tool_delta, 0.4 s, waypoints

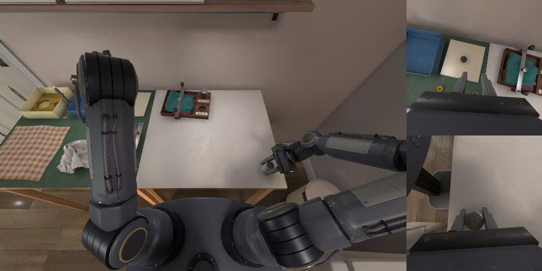R 269 677 271, -49 87 -5, -9 0 100, 38. L -360 526 600, -4 87 49, 100 -1 9, 32. Base. Head 0 57. Camera 716, 0 84 54, 100 0 0

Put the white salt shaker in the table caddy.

R510502485500500500464 L500500500500500500500 B500500500 E501500
